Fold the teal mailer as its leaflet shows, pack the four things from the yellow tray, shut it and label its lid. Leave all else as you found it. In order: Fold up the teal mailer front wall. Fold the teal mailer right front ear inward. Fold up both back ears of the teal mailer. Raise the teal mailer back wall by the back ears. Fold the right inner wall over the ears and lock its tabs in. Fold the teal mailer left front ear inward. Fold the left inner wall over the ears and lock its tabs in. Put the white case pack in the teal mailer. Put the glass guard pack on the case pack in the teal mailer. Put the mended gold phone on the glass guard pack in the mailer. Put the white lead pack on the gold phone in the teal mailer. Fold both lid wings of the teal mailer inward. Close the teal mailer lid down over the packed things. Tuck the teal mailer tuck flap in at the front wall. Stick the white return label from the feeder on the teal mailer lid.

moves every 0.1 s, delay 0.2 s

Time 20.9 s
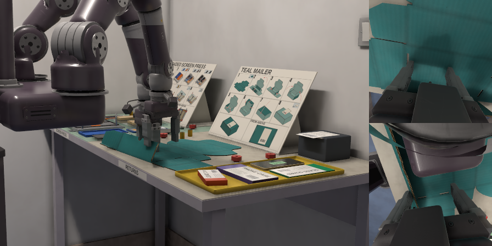C509 R482575637502600505581496559090e466457605 L472587666501600501558500418075e445467653

R490524462496501501500
R496520465
R509511475
R521504486
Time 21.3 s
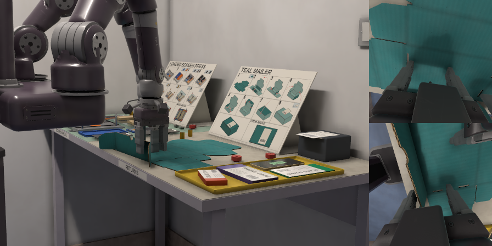C509 R476583624500600500582500558070e467460604 L472587666501600501558500418075e445467653

R532500492
R536500495
R534500501
R527499508
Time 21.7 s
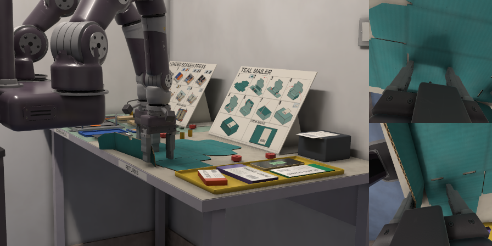C509 R486585618500600500582500558070e476461601 L472587666501600501558500418075e445467653

R517499517
R507499524
R500500528
R496500528
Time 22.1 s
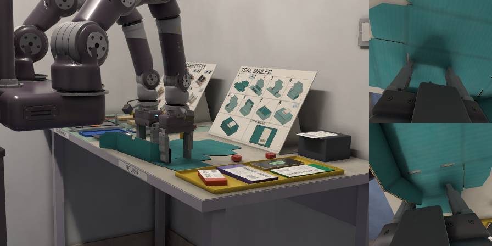C509 R496585622500600500582500558070e479464601 L472587666501600501558500418075e445467653

R492500524
R488500520
R483499514
R480499508
